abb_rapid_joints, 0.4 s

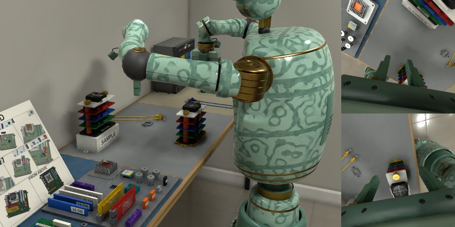R joints 109 63 -86 135 142 -118 23, 350 -244 225, -1 0 -100, -100 1 1, 90. L joints 106 19 -84 87 138 -121 -48, 510 63 243, 0 0 -100, 37 -93 0, 36. Torso joints 293. Base. Camera -159 1404 698, 35 -87 -34, -93 -38 1
T_ROB_R: MoveAbsJ [108.5,63.4,-86.2,135.5,142.2,-118.1,23.4], vmax, fine, tool0;
T_ROB_R: g_MoveTo 89.8;
T_ROB_L: MoveAbsJ [105.5,19.4,-84.3,87.0,137.6,-121.3,-48.4], vmax, fine, tool0;
T_ROB_L: g_MoveTo 36.1;
Set_torso [292.6];
Set_base [0.0,0.0,0.0];

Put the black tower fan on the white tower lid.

Stop;
